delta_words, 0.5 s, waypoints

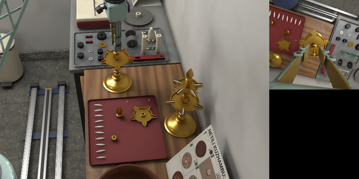R -68 1012 1228, 0 100 0, -27 0 96, 38. Camera 1283, 1 74 68, 100 -2 0

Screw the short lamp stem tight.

R right 0 ccw 28
